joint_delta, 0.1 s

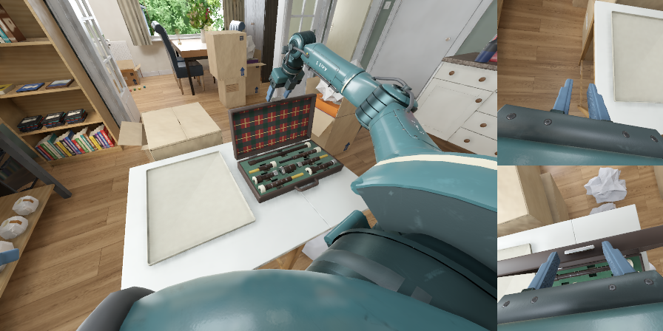R joints 86 60 -66 60 -106 79 7, 604 -539 276, 46 -9 -88, -17 -99 1, 72. L joints 28 65 -19 135 -119 81 32, 432 257 219, 58 -19 -79, -32 -95 -1, 25. Torso joints 356. Base. Head -35 43. Camera 98 -47 539, 60 -41 -68, -57 -82 0

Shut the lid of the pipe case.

R494494499492499491498500 B500500500
